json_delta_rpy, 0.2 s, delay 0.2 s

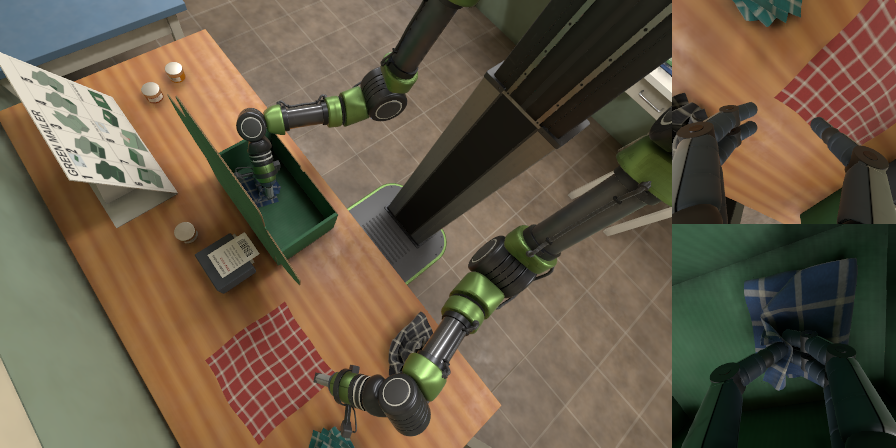R 490 -305 26, 10 3 -99, -17 -98 -5, 0, tips 0 -4 141, 12 7 145, -12 6 145. L 631 246 122, 9 0 -100, 64 -77 6, 59, tips 0 39 146, 12 -37 147, -12 -37 147. Base. Camera 646 90 934, -28 -19 -94, -79 60 12

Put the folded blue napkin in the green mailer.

{"right": {"position": {"x": -0.4, "y": 1.1, "z": 1.1}, "grip": 0.11, "thumb": {"thumb_x": 0.0, "thumb_y": -14.3, "thumb_z": 4.2}, "index": {"index_x": 0.0, "index_y": 12.4, "index_z": 3.2}, "middle": {"middle_x": 0.0, "middle_y": 12.2, "middle_z": 2.2}}}
